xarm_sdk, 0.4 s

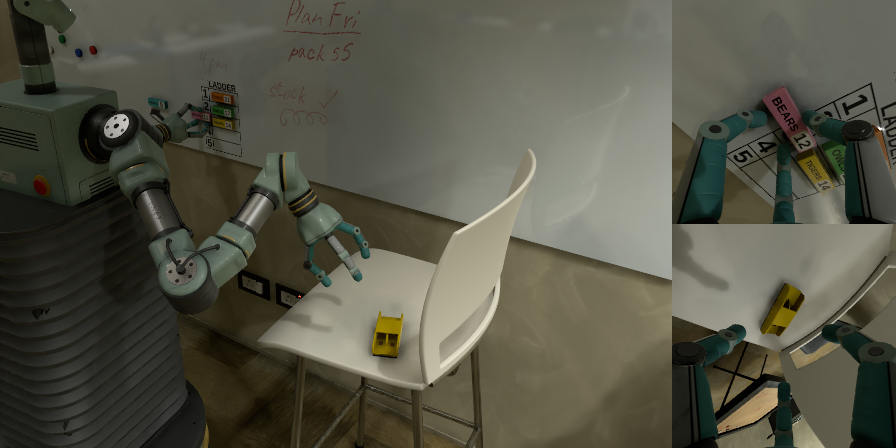R 127 -676 860, 11 -56 -82, 25 -79 57, 95, tips 0 -56 146, 48 28 146, -48 28 146. L 730 166 887, 99 -13 1, -1 0 100, 45, tips 0 32 147, 26 -15 146, -26 -15 147. Base. Camera -886 -1164 1521, 80 41 -44, 46 -89 0
right.set_servo_cartesian([126.7, -675.6, 860.1, 145.5, 3.0, 15.5])
right.set_gripper_position(570)
right.move_thumb(0.0, -55.7, 146.3)
right.move_index(48.0, 27.8, 146.3)
right.move_middle(-48.2, 28.1, 146.4)
left.set_servo_cartesian([730.4, 165.9, 887.2, 89.2, 0.0, 82.5])
left.set_gripper_position(272)
left.move_thumb(0.0, 31.6, 147.1)
left.move_index(26.3, -15.4, 146.5)
left.move_middle(-26.1, -15.2, 146.7)
base.move(0.0, 0.0, 0.0)

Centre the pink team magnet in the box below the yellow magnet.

right.set_servo_cartesian([127.0, -675.6, 860.4, 145.5, 3.0, 15.5])
right.set_gripper_position(571)
right.move_thumb(0.0, -55.5, 146.3)
right.move_index(48.4, 27.9, 146.3)
right.move_middle(-48.5, 28.1, 146.4)
left.set_servo_cartesian([731.0, 165.8, 850.1, 89.4, 0.0, 82.5])
left.set_gripper_position(260)
left.move_thumb(0.0, 28.2, 146.2)
left.move_index(26.1, -15.2, 147.0)
left.move_middle(-26.0, -15.1, 146.8)
